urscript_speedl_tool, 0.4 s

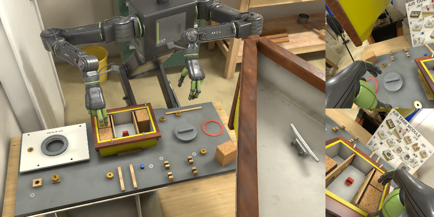R -243 955 926, 2 100 0, 25 -1 -97, 77, tips 15 0 125, 24 92 125, 7 92 125, -10 42 57, -22 41 53. L 107 894 1021, -26 95 -16, -50 0 86, 78, tips 15 0 125, 24 -93 126, 7 -93 125, -10 -40 66, -21 -39 60. Base. Camera 1095, 1 70 71, 100 -1 0

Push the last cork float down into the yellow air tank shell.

speedl(in_tool([0.001, 0.000, -0.022, 0.00, 0.00, 0.00]), a=5) # right
rq_move(51) # right
set_thumb([0.000, 0.000, 0.000]) # right
set_index([0.000, 0.000, 0.000]) # right
set_middle([0.000, 0.000, 0.000]) # right
set_ring([0.000, -0.002, 0.012]) # right
set_little([-0.002, -0.002, 0.011]) # right
speedl(in_tool([0.000, 0.000, 0.000, 0.00, 0.00, 0.00]), a=5) # left
rq_move(48) # left
set_thumb([0.000, 0.000, 0.000]) # left
set_index([0.000, 0.000, 0.000]) # left
set_middle([0.000, 0.000, 0.000]) # left
set_ring([0.000, 0.000, 0.000]) # left
set_little([0.000, 0.000, 0.000]) # left
set_base([0.000, 0.000, 0.000])
